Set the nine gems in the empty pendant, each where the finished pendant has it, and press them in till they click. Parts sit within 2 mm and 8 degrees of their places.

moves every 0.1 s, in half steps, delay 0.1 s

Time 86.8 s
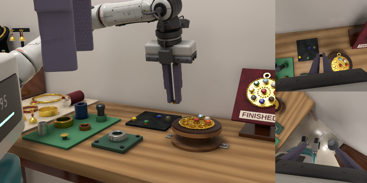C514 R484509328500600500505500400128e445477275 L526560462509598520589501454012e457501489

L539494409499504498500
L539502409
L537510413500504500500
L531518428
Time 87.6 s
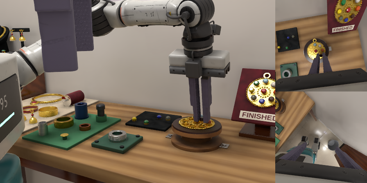C514 R484509328500600500505500400128e445477275 L538564435511598519587500450012e473501470

hold
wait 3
L501506502
L501510502
L500512503
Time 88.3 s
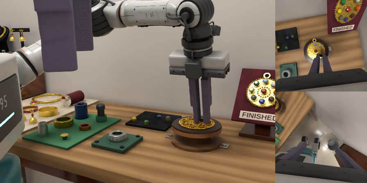C514 R484509328500600500505500400128e445477275 L538565435511598519587500450012e473501470

L498510501
L500508500e499496498
L500506500
L500506500
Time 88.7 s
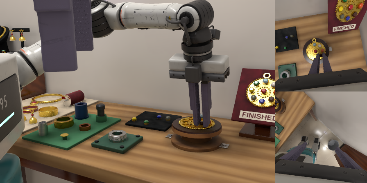C514 R484509328500600500505500400128e445477275 L538567435511598519587500450012e473501471

hold
hold
L500506500500500500510
L500506500500500500506
hold
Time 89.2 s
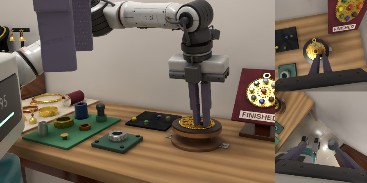C514 R484509328500600500505500400128e445477275 L538567435511597519587500450014e473501471

hold
L498500501497500503500
L500492500495500504500
L502486499489500506500
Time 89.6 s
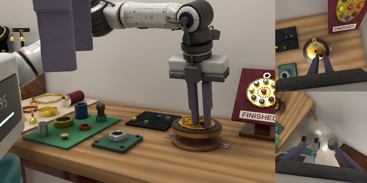C514 R484509328500600500505500400128e445477275 L538566436510598518587500450018e473501471

L502486499482500510500
L500492503479500512500
L500496500479500512500
L500500500485500510500
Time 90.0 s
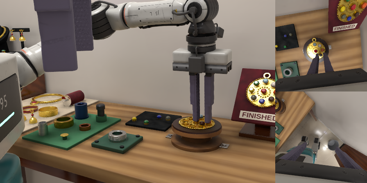C514 R484509328500600500505500400128e445477275 L538564435502600503587500450018e473504473

hold
hold
hold
L500498500500500500482
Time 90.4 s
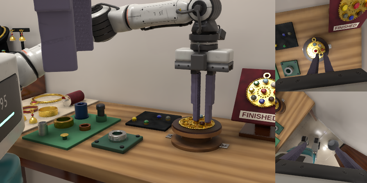C514 R484509328500600500505500400128e445477275 L538565435500600500587500450018e474505473

hold
L500500500
hold
L500504500
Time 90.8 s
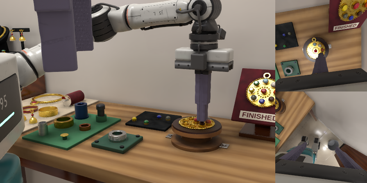C514 R484509328500600500505500400128e445477275 L538564435500600500587500450000e474505473

L500508500
L500510500
hold
hold
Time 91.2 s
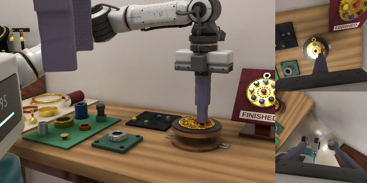C514 R484509328500600500505500400128e445477275 L538565435500600500587500450000e474505473

L500514500
L500522500
L500528500
L500532500
L500534500
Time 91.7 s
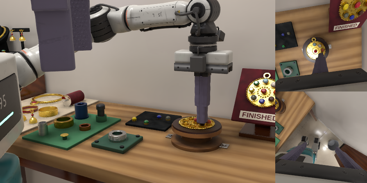C514 R484509328500600500505500400128e445477275 L538566435501600500587499450000e474505474

hold
L500534500500500503500
hold
L500530500
L500516500
L500498503500500503520
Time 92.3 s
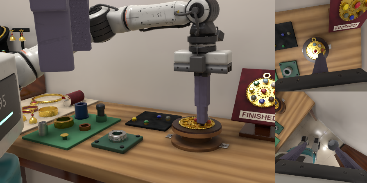C514 R484509328500600500505500400128e445477275 L538566435501600500587499450000e474505474

L495486509500498503500
L491476520500492500500
L482480535500482500500
L476490550500472500500
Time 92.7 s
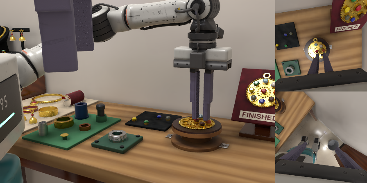C514 R484509328500600500505500400128e445477275 L536562438500600500589500454020e471504477

L473500556500466500500e465492542
L472504557500464500500
L472508557500464500500
L473512558500464500500
